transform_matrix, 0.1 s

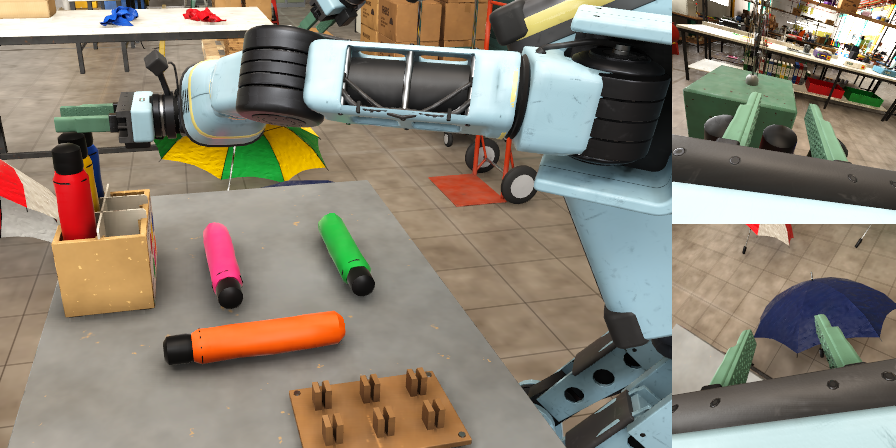R 665 -395 322, 73 -23 -64, -29 -96 2, 65. L 776 237 279, 83 56 1, 56 -83 0, 48. Base. Camera 81 968 548, 33 -85 -42, -93 -36 1
right matrix: 0.618 -0.291 0.730 0.665 -0.174 -0.956 -0.234 -0.395 0.767 0.018 -0.642 0.322; gripper: 0.065
left matrix: -0.014 0.558 0.830 0.776 -0.005 -0.830 0.558 0.237 1.000 0.004 0.015 0.279; gripper: 0.048
base: 0.000 0.000 0.000

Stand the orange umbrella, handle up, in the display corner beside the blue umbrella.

right matrix: 0.618 -0.291 0.730 0.665 -0.174 -0.956 -0.234 -0.395 0.767 0.017 -0.642 0.322
left matrix: 0.023 0.558 0.829 0.772 0.019 -0.830 0.558 0.240 1.000 0.003 -0.030 0.295; gripper: 0.059
